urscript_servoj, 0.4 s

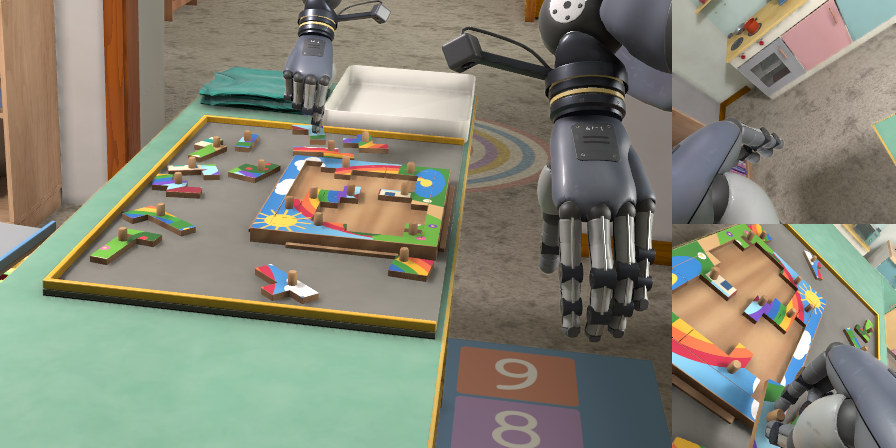R joints 45 85 -74 75 136 -64 -106, 387 -526 87, 2 -1 -100, 28 96 0, 1, tips 15 36 125, 16 60 125, 6 44 71, -10 41 63, -21 39 56. L joints 82 86 -90 135 55 -109 127, 359 430 231, 0 0 -100, -17 -99 0, 96, tips 15 12 123, 21 -106 124, 4 -106 125, -13 -107 122, -28 -104 102. Torso joints 721. Base. Camera 707 1186 595, -19 -91 -37, -98 19 5
servoj([0.7869, 1.4841, -1.2988, 1.3006, 2.3794, -1.1166, -1.8561]) # right
rq_move(254) # right
set_thumb([0.015, 0.036, 0.125]) # right
set_index([0.016, 0.060, 0.125]) # right
set_middle([0.006, 0.044, 0.071]) # right
set_ring([-0.010, 0.041, 0.063]) # right
set_little([-0.021, 0.039, 0.056]) # right
servoj([1.4345, 1.4989, -1.5706, 2.3637, 0.9635, -1.8939, 2.2105]) # left
rq_move(0) # left
set_thumb([0.015, 0.012, 0.123]) # left
set_index([0.021, -0.106, 0.124]) # left
set_middle([0.004, -0.106, 0.125]) # left
set_ring([-0.013, -0.107, 0.122]) # left
set_little([-0.028, -0.104, 0.102]) # left
set_torso([0.721])
set_base([0.000, 0.000, 0.0000])

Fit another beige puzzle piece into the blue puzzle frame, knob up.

servoj([0.8971, 1.4720, -1.3992, 1.3963, 2.2837, -1.2274, -1.9874]) # right
rq_move(255) # right
set_thumb([0.015, 0.041, 0.123]) # right
set_index([0.016, 0.056, 0.124]) # right
set_little([-0.021, 0.039, 0.057]) # right
